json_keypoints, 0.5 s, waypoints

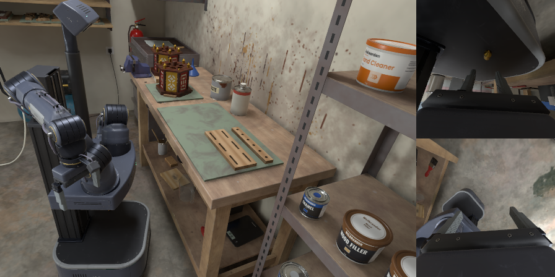R 103 -454 948, 0 0 -100, -53 -85 0, 110. L -17 148 318, 43 -56 -71, 80 60 0, 45. Base. Camera 387 -1089 1546, 11 85 -51, 99 -7 10
{"right": {"points": [102.2, -454.2, 1067.6, 137.0, -399.1, 947.7, 68.5, -509.6, 947.5]}, "left": {"points": [-67.7, 215.0, 403.1, 9.1, 167.3, 317.9, -42.3, 128.3, 317.8]}, "base": [0.0, 0.0, 0.000]}

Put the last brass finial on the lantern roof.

{"right": {"points": [102.4, -454.1, 1067.0, 137.0, -398.9, 947.1, 68.5, -509.4, 947.0]}, "left": {"points": [-66.6, 224.0, 355.8, 8.6, 174.2, 270.3, -43.5, 136.1, 271.0]}, "base": [0.0, 0.0, 0.001]}
